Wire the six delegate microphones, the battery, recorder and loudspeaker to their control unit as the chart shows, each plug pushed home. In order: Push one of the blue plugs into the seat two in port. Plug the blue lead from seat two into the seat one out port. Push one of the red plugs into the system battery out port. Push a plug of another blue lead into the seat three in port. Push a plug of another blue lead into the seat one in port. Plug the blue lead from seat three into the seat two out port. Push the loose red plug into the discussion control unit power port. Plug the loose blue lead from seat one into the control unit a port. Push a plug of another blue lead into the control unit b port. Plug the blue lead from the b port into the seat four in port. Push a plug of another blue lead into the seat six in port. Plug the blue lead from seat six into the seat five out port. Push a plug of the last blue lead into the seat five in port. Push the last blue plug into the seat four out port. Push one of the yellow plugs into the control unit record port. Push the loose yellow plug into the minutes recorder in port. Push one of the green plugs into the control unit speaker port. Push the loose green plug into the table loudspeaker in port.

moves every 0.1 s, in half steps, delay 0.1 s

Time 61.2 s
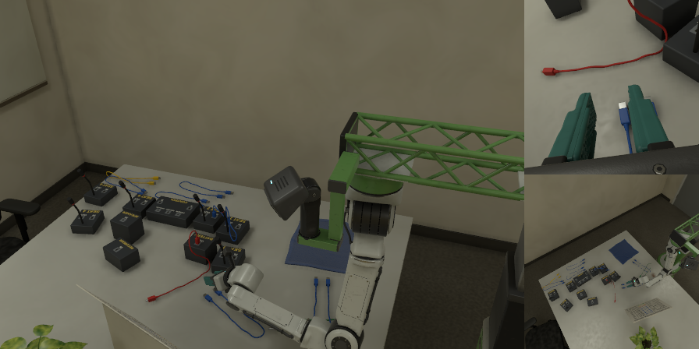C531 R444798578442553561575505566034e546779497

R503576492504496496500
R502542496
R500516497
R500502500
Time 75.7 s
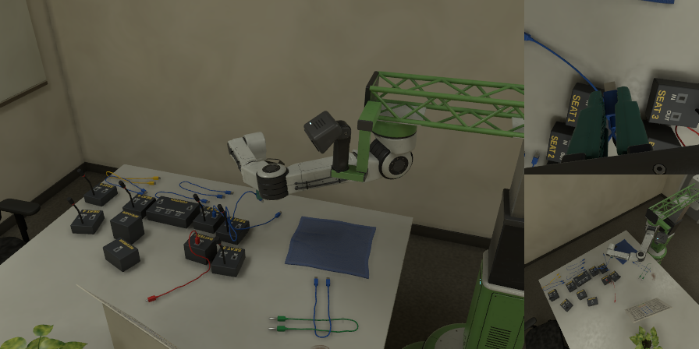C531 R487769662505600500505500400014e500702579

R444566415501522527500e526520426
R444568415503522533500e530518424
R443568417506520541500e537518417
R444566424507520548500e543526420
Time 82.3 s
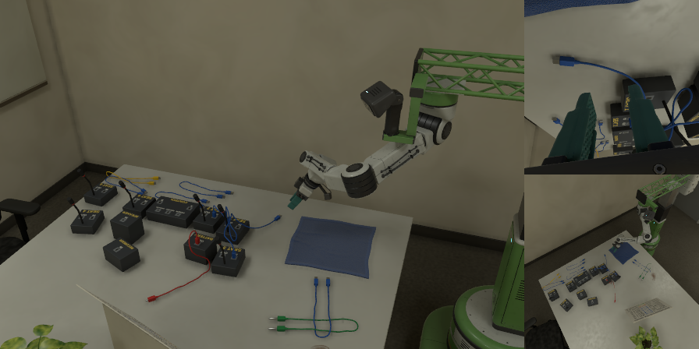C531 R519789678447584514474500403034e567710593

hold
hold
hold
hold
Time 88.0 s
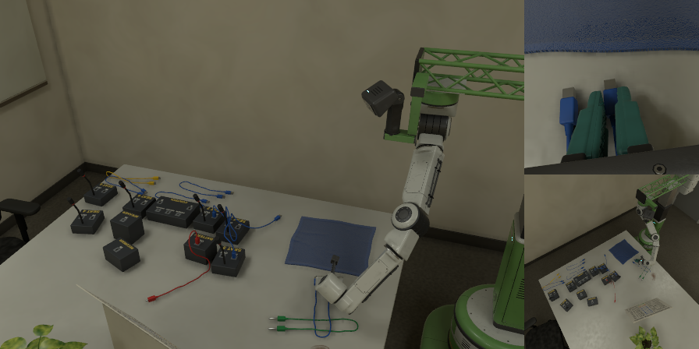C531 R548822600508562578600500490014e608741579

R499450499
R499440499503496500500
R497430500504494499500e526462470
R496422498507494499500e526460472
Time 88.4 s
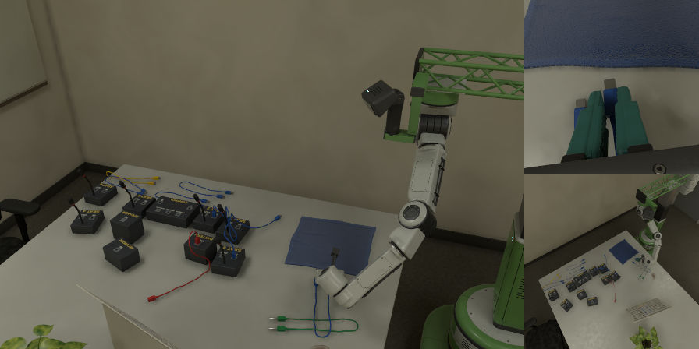C531 R547812600506561579600500492014e613736575

R494412500508492500500e532462472
R493404498511488500500e536464474
R492396497514484500500e540466476
R489390497517482500500e542468480
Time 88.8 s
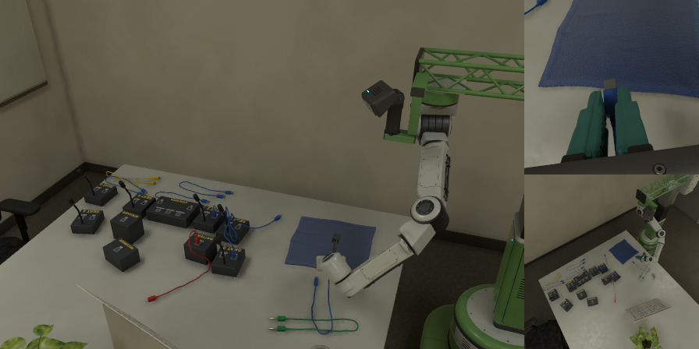C531 R546794600501557582600500499014e620727568

R487384498518478502500e548480484
R484378498520476503500e553496491
R485376495523474503500e552508497
R482372495524472505500e548514501
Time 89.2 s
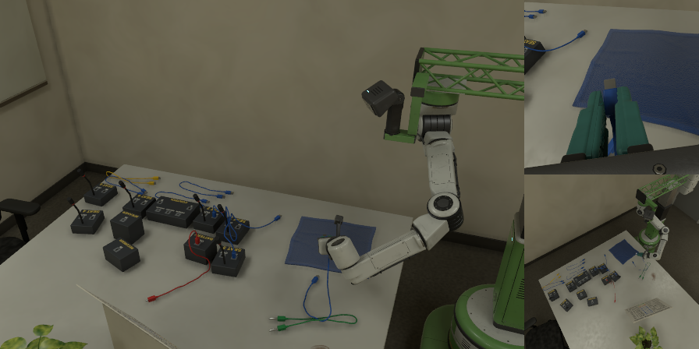C531 R544770599487546588599500514014e630723565

R480370494525470506500e547518505
R479368492524470508500e541522508
R479366495522470509500e532534514
R477366497522470509500e522530512
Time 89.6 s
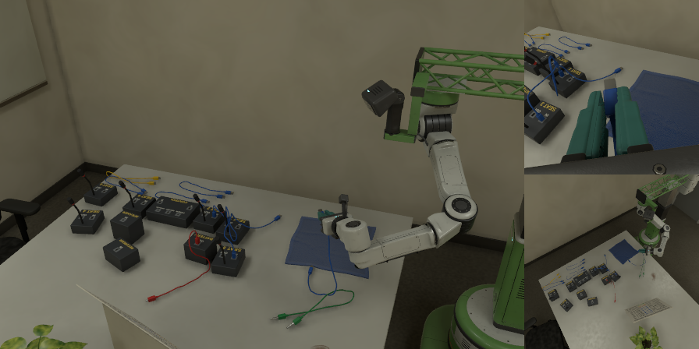C531 R540746598470532590595500532014e640725565

R479370498522474512500e514520509
R477372499520476512500e501516507
R479374504518478510500e496502501
R479378507515482510500e490488496
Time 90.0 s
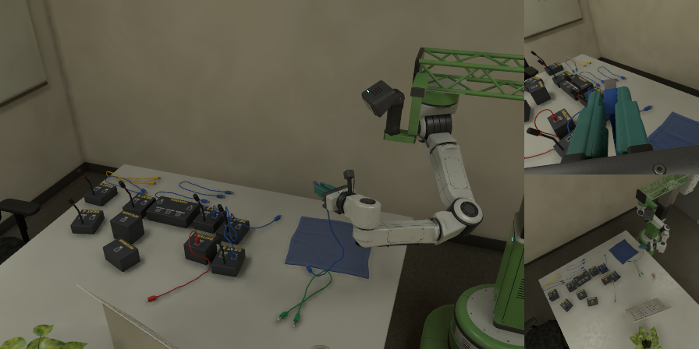C531 R535715598448515584585500552014e643730567

R480384511512488510500e476490495
R480390516510490507500e469486494
R481398521508494506500
R481406526504500504500e456474492
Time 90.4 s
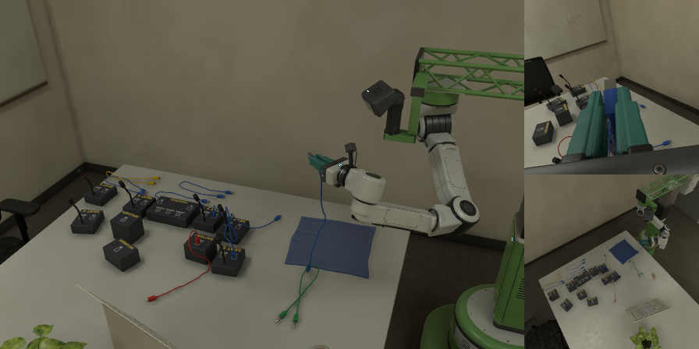C531 R531690600439504579580500561014e639727566

R481422535503506503500
R481438543503508503500
R480462549501512501500
R480484555500514500500
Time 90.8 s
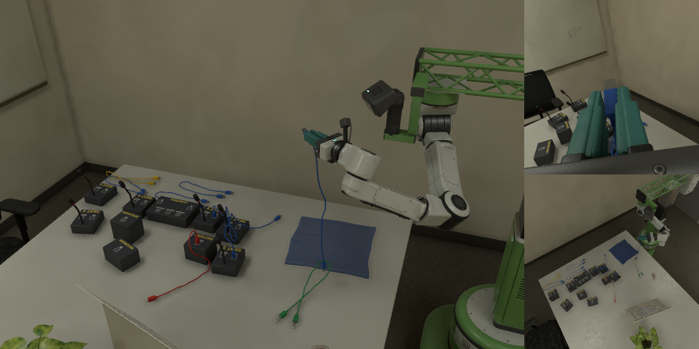C531 R527674606441501581581500559014e629720564

R483496549500512500500
R488500539500510500500
R492500527
R495500518500504500500
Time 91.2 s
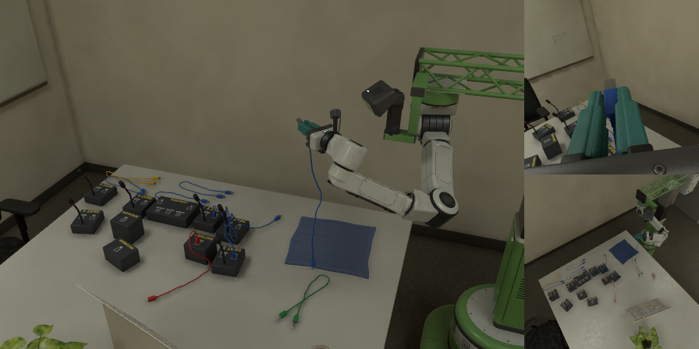C531 R523671617449501586586500551014e621718565

R498500510
hold
hold
hold
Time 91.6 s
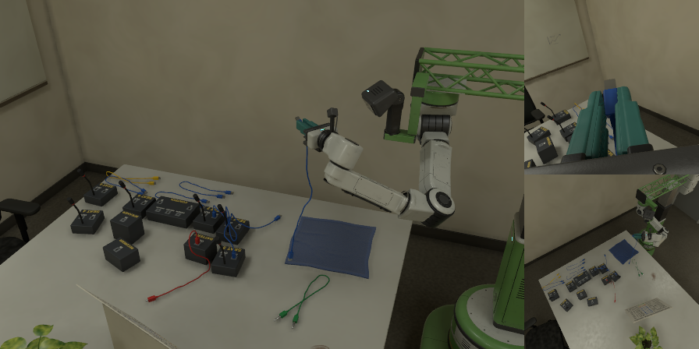C531 R522671620451501587587500549014e619718565

hold
hold
hold
hold
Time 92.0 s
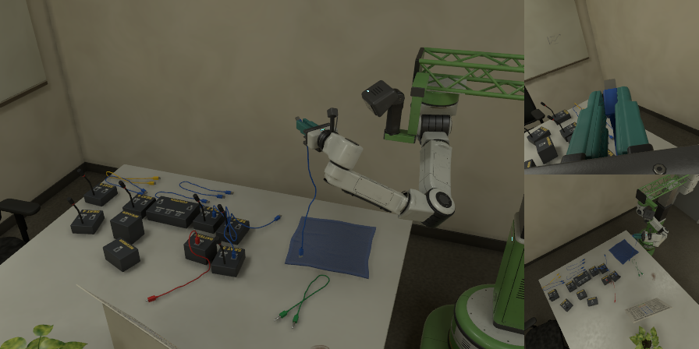C531 R522671620451501587587500549014e620718565

hold
hold
hold
hold
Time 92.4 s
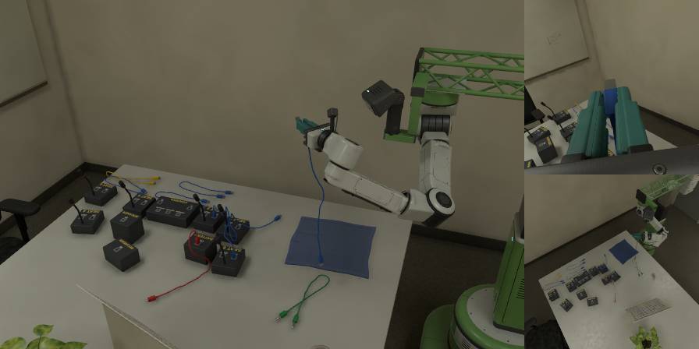C531 R522671619451501587587500549014e620718565

hold
hold
hold
hold
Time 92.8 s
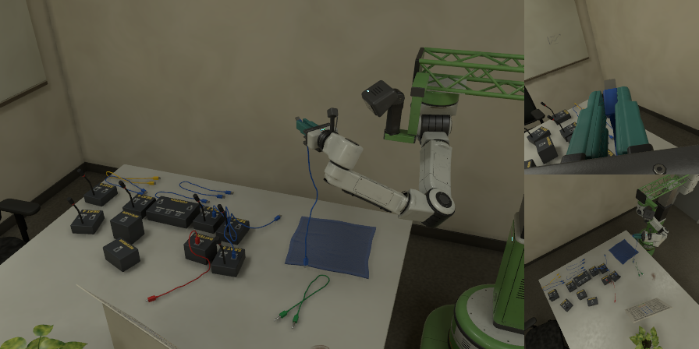C531 R522671619451501587587500549014e620718565

hold
hold
hold
hold
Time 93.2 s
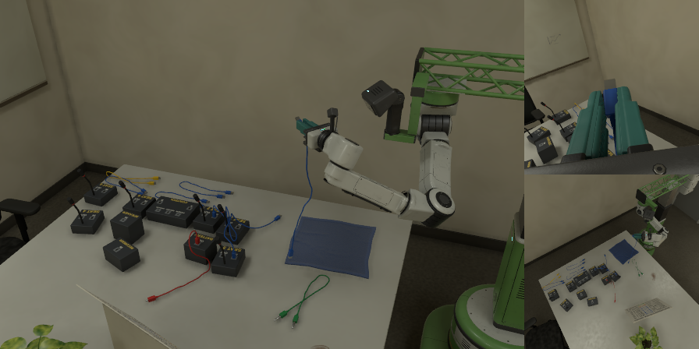C531 R522671619451501587587500549014e620718565

hold
hold
hold
hold
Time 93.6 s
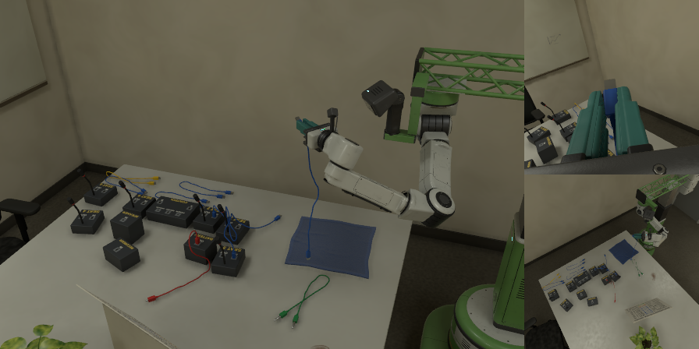C531 R522671619451501587587500549014e620718565

hold
hold
hold
hold
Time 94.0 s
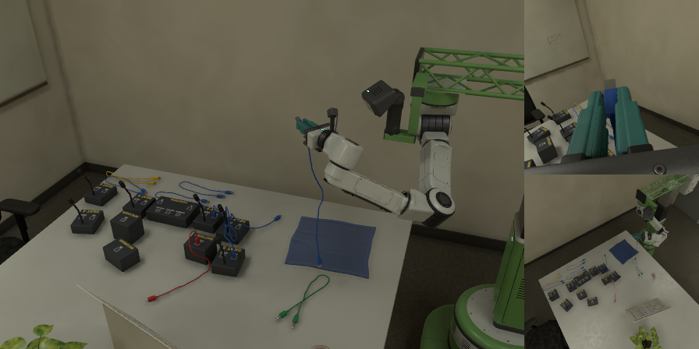C531 R522671619451501587587500549014e620718565

hold
hold
hold
B502499500
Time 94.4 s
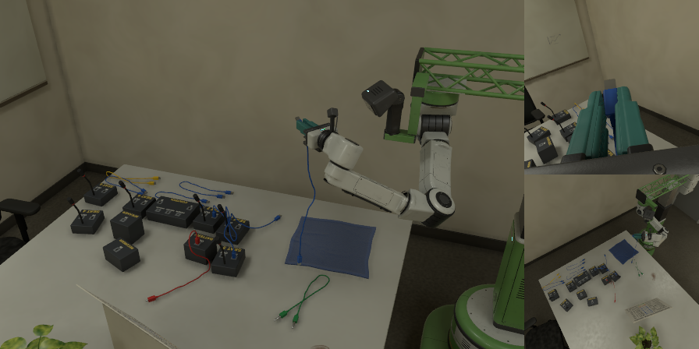C531 R522671619451501587587500549014e620718565

B509500500
B518501499
B525502499
B530502499
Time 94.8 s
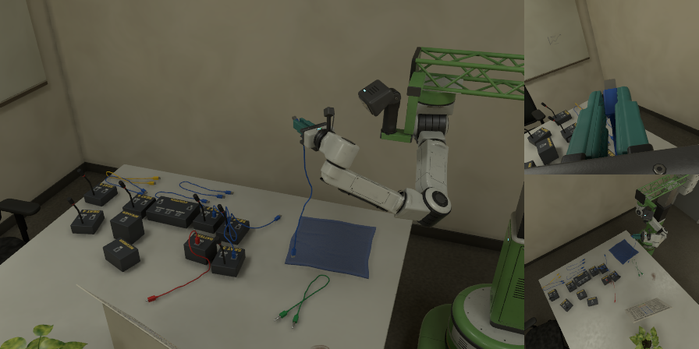C531 R518671621451501587587500549014e616718567

B533502499
B534502499
B531502499
B526502499
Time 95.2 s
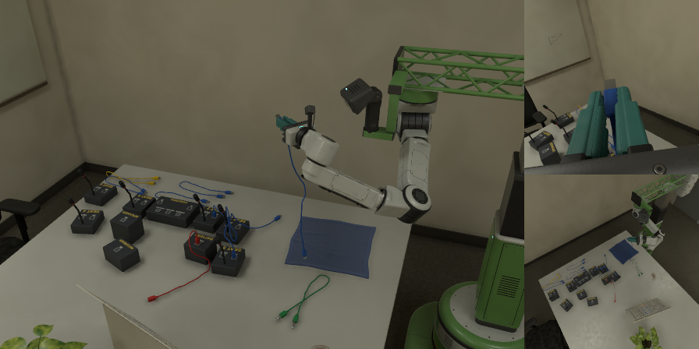C531 R505671626451501587587500549014e602718572

B518501499
B509501500
hold
hold
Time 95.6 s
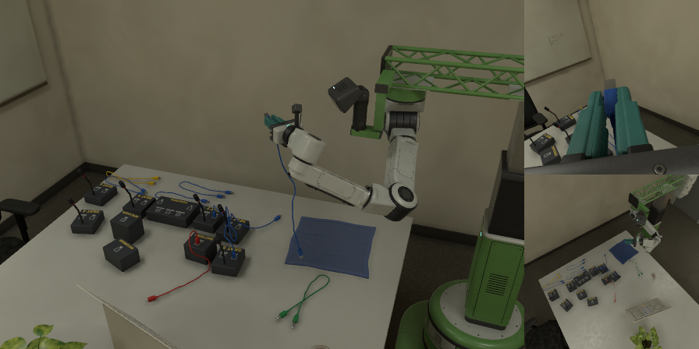C531 R497671629451501587587500549014e594718574

hold
hold
hold
hold
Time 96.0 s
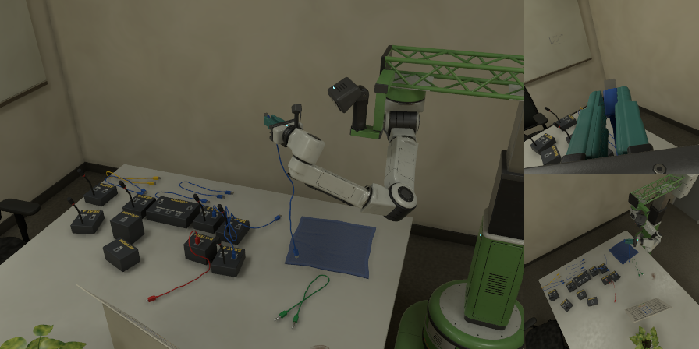C531 R497671629451501587587500549014e594718574

R497500506
R494500511500502500500
R488500520499506499500
R482498528499508499500
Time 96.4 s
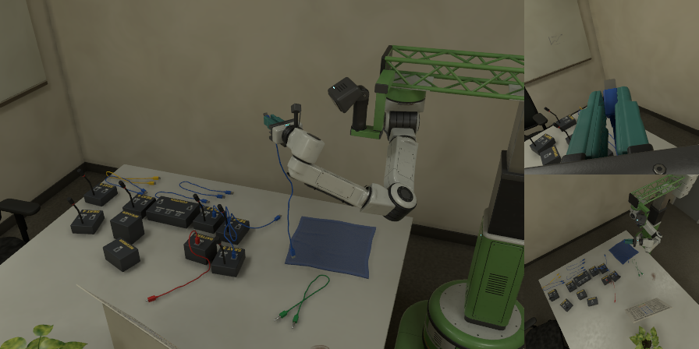C531 R496671630452501588588500548014e593718574

R478498540497510500500
R475500549497512500500e449496516
R472500557496514498500e439500523
R470500564496516498500
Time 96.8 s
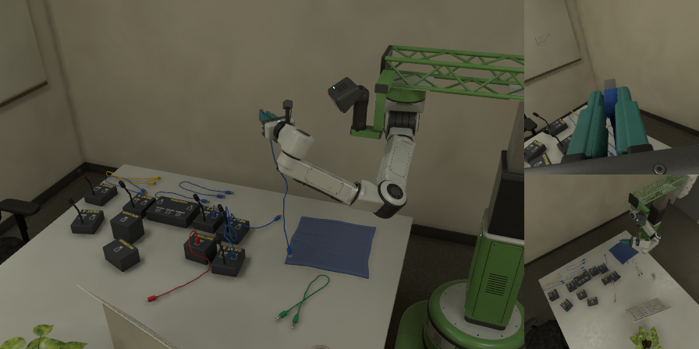C531 R492671638458503591591500542014e585717576

R470500576496520498500
R470500581496520498500
R470502590496520498500
R472500596496522498500
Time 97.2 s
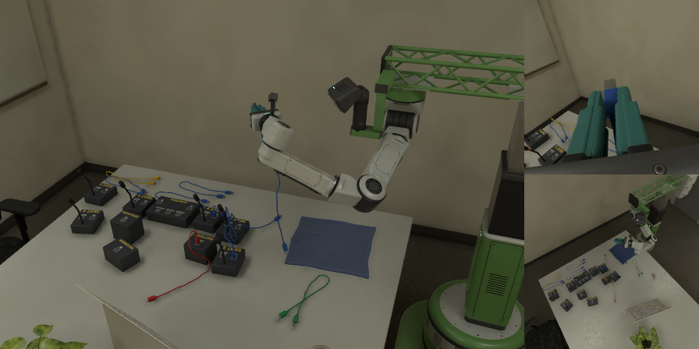C531 R486671653472506596596500529014e570714582

R476500600493524498500e419484555
R480502604493524498500
R485500609494522500500
R487500611494524500500
